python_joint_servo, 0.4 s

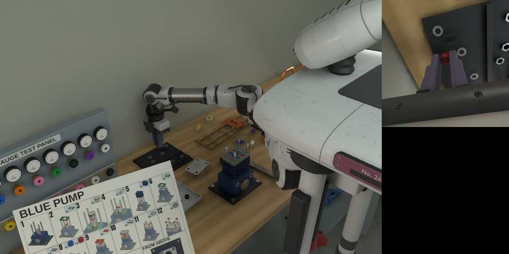R joints 35 92 -97 70 -86 85 -57, 870 -11 861, 0 -1 -100, -100 -1 0, 14. Torso joints 626. Base. Camera -176 713 1751, 64 -55 -54, -67 -74 -3
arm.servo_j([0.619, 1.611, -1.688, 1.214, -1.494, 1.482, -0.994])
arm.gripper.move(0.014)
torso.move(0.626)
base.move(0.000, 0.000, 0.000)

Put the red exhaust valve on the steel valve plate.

arm.servo_j([0.808, 1.702, -1.626, 1.530, -1.438, 1.529, -0.868])
arm.gripper.move(0.009)
